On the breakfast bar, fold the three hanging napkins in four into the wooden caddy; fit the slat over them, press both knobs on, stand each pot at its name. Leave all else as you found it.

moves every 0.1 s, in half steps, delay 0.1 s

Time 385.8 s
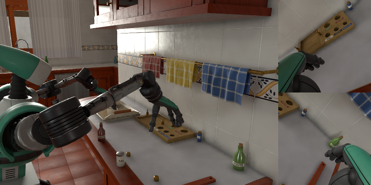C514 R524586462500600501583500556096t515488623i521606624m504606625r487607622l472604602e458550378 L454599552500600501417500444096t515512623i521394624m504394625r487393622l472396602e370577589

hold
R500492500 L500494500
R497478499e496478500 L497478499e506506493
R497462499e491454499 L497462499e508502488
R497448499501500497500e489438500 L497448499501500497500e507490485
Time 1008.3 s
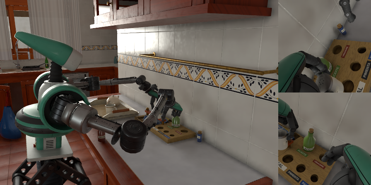C514 R540609554481592535575491566069t515505624i524589626m507589625r490541566l478539559e495591449 L531617600504600500402504517030t515476624i524432625m506431625r490457556l478458551e424577627

R479502478497470499500 L510516488
R477502479497472499500 L505518492
R477504479499472498500 L504518494
R476506477499472498500 L502522495
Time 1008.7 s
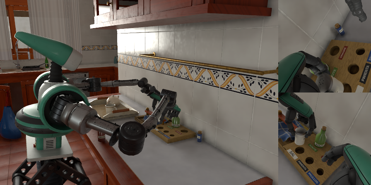C514 R535610550476593528559491580069t515505624i524589626m507589625r490541566l478539559e493592446 L533620597504600500402504518030t515476624i524432625m506431625r490457556l478458551e426579625

R477506479497470499500 L502524495
R475506479497470499500 L503526497e503506497
R476506481499472498500 L502526499e504502499
R482504485499480498500 L500520500
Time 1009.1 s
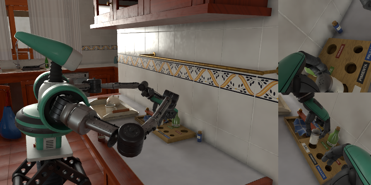C514 R530611545472594522541491591069t515505624i524589626m507589625r490541566l478539559e492592444 L534626597503600500402503518030t515476624i524432625m506431625r490457556l478458551e427581624

R488502492500486500500e501496497 L499512498
hold
R499500498 L500500500
hold
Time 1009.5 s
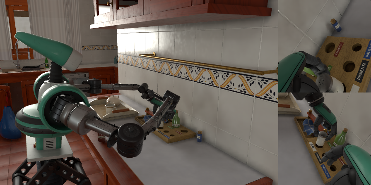C514 R528612543471594519533491594069t515505624i524589626m507589625r490541566l478539559e492592442 L534628597504600500402504517030t515476624i524432625m506431625r490457556l478458551e427581624

hold
L500500500498500501500
L500502500
L501504502
L501506502498500501500
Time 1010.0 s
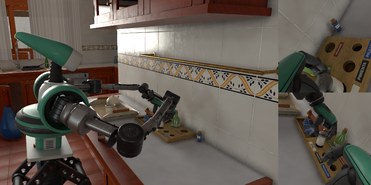C514 R528612543471594519533491594069t515505624i524589626m507589625r490541566l478539559e492592442 L534629597503600499402503517030t515476624i524432625m506431625r490457556l478458551e427582624

L501508502
L500508500
L498508501
L498508501
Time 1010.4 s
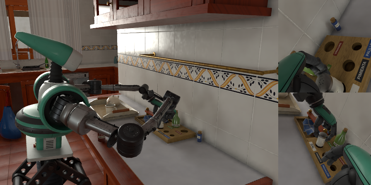C514 R528612543471594519533491594069t515505624i524589626m507589625r490541566l478539559e492592442 L534630597503600498402503517030t515476624i524432625m506431625r490457556l478458551e427582624

L500508500
L500508500
L500508500
L498508501
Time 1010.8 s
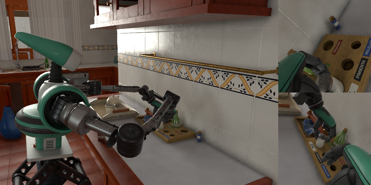C514 R528612543471594519533491594069t515505624i524589626m507589625r490541566l478539559e492592443 L534632597503600498402503517030t515476624i524432625m506431625r490457556l478458551e427583623

hold
L500502500
hold
hold
